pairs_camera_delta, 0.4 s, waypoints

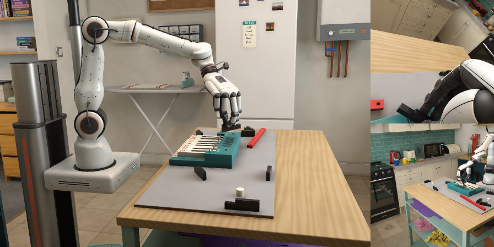R 167 -7 1366, 6 97 23, 52 16 -84, 7, tips 21 52 177, 34 80 178, 9 81 178, -14 60 80, -31 60 72. Base. Camera 434, -3 -97 -22

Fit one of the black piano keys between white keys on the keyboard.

position x=-46 y=-5 z=+43 rotation rx=+1.2 ry=+28.4 rz=+7.9 grip=-7 thumb thumb_x=+1 thumb_y=+11 thumb_z=-3 index index_x=-1 index_y=-5 index_z=-2 middle middle_x=+0 middle_y=-5 middle_z=-3 ring ring_x=-1 ring_y=+2 ring_z=-1 little little_x=+0 little_y=+0 little_z=+0 | base forward=+0 left=+0 turn_left=+0.0
